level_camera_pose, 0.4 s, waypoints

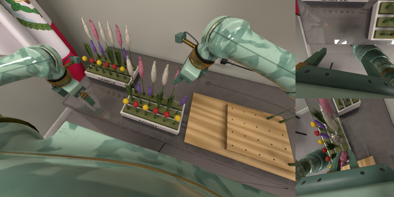R 114 360 295, -29 94 18, 49 -1 87, 22. L -284 435 264, 3 100 6, 85 0 -53, 110. Base. Camera 637, 0 86 50, 100 0 0
R528590324471594518549499587022 L429609316503600506585500447110 B500500500

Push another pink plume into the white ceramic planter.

R529593324471594518549499587016
